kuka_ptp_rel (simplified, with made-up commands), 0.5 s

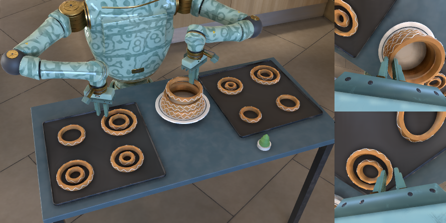R joints 92 56 -96 133 -136 100 78, 383 -212 50, 1 0 -100, -50 -86 0, 22. L joints 87 48 -74 132 129 -125 -23, 392 178 130, 0 0 -100, 51 -86 0, 13. Torso joints 225. Base. Camera 1516 -326 1084, -69 24 -68, 32 95 0

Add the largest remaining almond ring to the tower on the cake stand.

R: PTP_REL {A1 -1.42, A2 -0.31, A3 -0.40, A4 -1.19, A5 -0.48, A6 -1.20, A7 -0.12}
L: PTP_REL {A1 -2.10, A2 -0.25, A3 1.06, A4 0.54, A5 -0.71, A6 -1.00, A7 0.93}
L: GRIP(7.7)
